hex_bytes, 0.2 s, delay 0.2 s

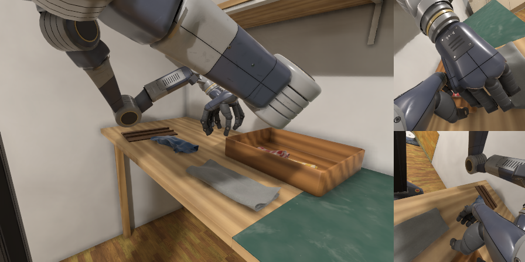R 67 184 662, 6 100 -3, -91 7 42, 44, tips 15 18 124, 22 76 125, 4 77 125, -13 77 122, -27 79 109. L 112 184 743, 6 100 -3, -91 7 42, 43, tips 15 -18 125, 21 -76 125, 4 -76 126, -13 -77 122, -28 -78 109. Base. Camera 1070, 0 27 96, 100 -1 0

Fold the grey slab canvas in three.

8037F88018008008008BF8008008008008008008008008008008008008008008008037F88008008008008BB80080080080080080080080080080080080080080080080571E869
